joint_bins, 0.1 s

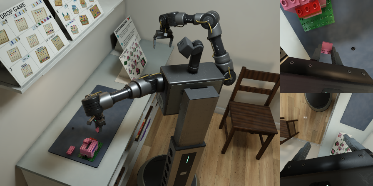R joints 155 -14 -132 84 -26 67 -155, 453 61 1299, 0 0 -100, 0 100 0, 110. L joints 80 117 -117 125 -56 -16 31, 115 574 871, 0 0 -100, 87 48 0, 31. Torso joints 788. Base. Camera -1102 649 2266, 73 -21 -66, -22 -97 6

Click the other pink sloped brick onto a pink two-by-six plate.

128 128 128 128 128 127 128 255 126 130 129 128 130 129 111 0 129 128 128 128
